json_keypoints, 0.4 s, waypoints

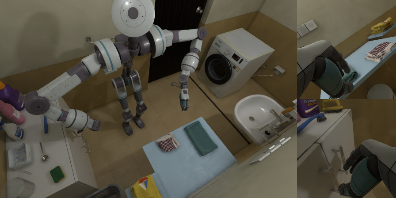R 79 -596 741, -7 -62 -78, -99 12 0, 40, tips 21 28 153, 30 88 155, 6 89 155. L 467 265 912, 46 -25 -85, -76 39 -52, 24, tips 21 -36 153, 30 -80 154, 6 -81 154. Base. Camera 851 -450 2055, -45 36 -82, 55 83 6
{"right": {"points": [88.1, -521.0, 834.2, 109.0, -599.4, 740.8, 49.4, -592.1, 740.7], "thumb": [21.3, 28.1, 153.5], "index": [29.8, 88.1, 154.9], "middle": [5.6, 88.8, 154.9]}, "left": {"points": [411.7, 295.3, 1014.8, 449.8, 273.8, 900.9, 483.3, 256.7, 923.9], "thumb": [21.3, -35.9, 153.0], "index": [29.7, -80.3, 154.4], "middle": [5.6, -80.6, 154.4]}, "base": [0.0, 0.0, 0.000]}

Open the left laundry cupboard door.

{"right": {"points": [87.5, -560.8, 806.8, 109.1, -640.1, 714.3, 49.0, -633.4, 714.2], "thumb": [21.5, 27.3, 153.6], "middle": [5.6, 88.7, 155.0]}, "left": {"points": [411.7, 295.3, 1014.7, 449.8, 273.7, 900.8, 483.3, 256.7, 923.8], "thumb": [21.3, -36.0, 153.0], "index": [29.8, -80.8, 154.3]}}
